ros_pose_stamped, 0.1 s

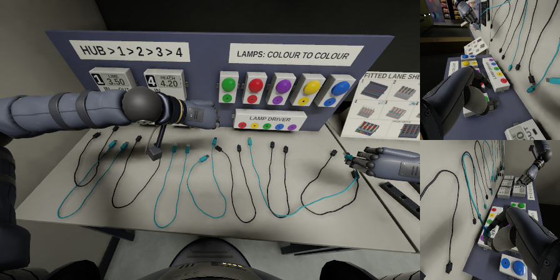R 367 -441 961, 75 -5 -66, 7 100 0, 4, tips 15 34 124, 16 60 125, 6 45 62, -10 42 56, -22 41 51. L 482 8 1019, 73 -13 -67, 17 99 0, 17, tips 15 -24 124, 15 -69 126, 6 -44 74, -10 -40 66, -22 -39 60. Base. Head 0 48. Camera 129 0 1325, 67 0 -74, 0 -100 0
right_pose: {position: {x: 0.3666, y: -0.4415, z: 0.9612}, orientation: {x: 0.033, y: 0.912, z: -0.015, w: 0.410}}
right_gripper: {position: 0.0038}
right_thumb: {thumb_x: 0.0152, thumb_y: 0.0338, thumb_z: 0.1236}
right_index: {index_x: 0.0156, index_y: 0.0601, index_z: 0.1250}
right_middle: {middle_x: 0.0064, middle_y: 0.0451, middle_z: 0.0625}
right_ring: {ring_x: -0.0104, ring_y: 0.0423, ring_z: 0.0560}
right_little: {little_x: -0.0219, little_y: 0.0413, little_z: 0.0511}
left_pose: {position: {x: 0.4823, y: 0.0079, z: 1.0194}, orientation: {x: 0.078, y: 0.910, z: -0.036, w: 0.405}}
left_gripper: {position: 0.0171}
left_thumb: {thumb_x: 0.0148, thumb_y: -0.0243, thumb_z: 0.1242}
left_index: {index_x: 0.0152, index_y: -0.0692, index_z: 0.1256}
left_middle: {middle_x: 0.0062, middle_y: -0.0437, middle_z: 0.0745}
left_ring: {ring_x: -0.0101, ring_y: -0.0401, ring_z: 0.0660}
left_little: {little_x: -0.0217, little_y: -0.0390, little_z: 0.0596}
base: {forward: 0.0000, left: 0.0000, turn_left: 0.000}
head: {pan: 0.001, tilt: 0.838}

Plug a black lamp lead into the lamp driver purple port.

right_pose: {position: {x: 0.3658, y: -0.4428, z: 0.9595}, orientation: {x: 0.033, y: 0.913, z: -0.016, w: 0.407}}
right_gripper: {position: 0.0000}
right_thumb: {thumb_x: 0.0164, thumb_y: 0.0483, thumb_z: 0.1184}
right_index: {index_x: 0.0180, index_y: 0.0453, index_z: 0.1199}
right_middle: {middle_x: 0.0064, middle_y: 0.0452, middle_z: 0.0624}
right_ring: {ring_x: -0.0106, ring_y: 0.0425, ring_z: 0.0557}
right_little: {little_x: -0.0213, little_y: 0.0408, little_z: 0.0515}
left_pose: {position: {x: 0.4890, y: -0.0396, z: 0.9967}, orientation: {x: 0.094, y: 0.909, z: -0.042, w: 0.404}}
left_gripper: {position: 0.0175}
left_thumb: {thumb_x: 0.0145, thumb_y: -0.0242, thumb_z: 0.1250}
left_index: {index_x: 0.0149, index_y: -0.0695, index_z: 0.1256}
left_middle: {middle_x: 0.0061, middle_y: -0.0437, middle_z: 0.0743}
left_ring: {ring_x: -0.0101, ring_y: -0.0402, ring_z: 0.0663}
left_little: {little_x: -0.0212, little_y: -0.0390, little_z: 0.0603}
